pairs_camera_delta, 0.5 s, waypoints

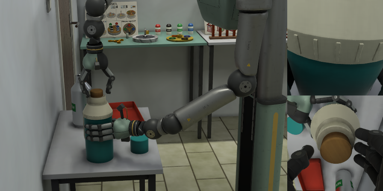R -174 -18 1745, 1 95 31, -97 9 -22, 62, tips 0 -43 145, 23 37 147, 0 37 147, -23 37 147. L -180 120 1793, -93 -1 36, 35 -30 89, 95, tips 0 58 145, 23 -54 147, 0 -55 147, -23 -55 147. Base. Camera 801, -2 -95 -31

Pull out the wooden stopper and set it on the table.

R: position x=+0 y=+0 z=+0 grip=-34 thumb thumb_x=+0 thumb_y=+18 thumb_z=+0 index index_x=+0 index_y=-21 index_z=+0 middle middle_x=+0 middle_y=-6 middle_z=-1 ring ring_x=+0 ring_y=-21 ring_z=+0 | L: position x=+0 y=+0 z=+0 grip=-15 thumb thumb_x=+0 thumb_y=-34 thumb_z=-1 index index_x=+0 index_y=+20 index_z=+0 middle middle_x=+0 middle_y=+21 middle_z=+0 ring ring_x=+0 ring_y=+21 ring_z=+0 | base forward=+0 left=+0 turn_left=+0.0
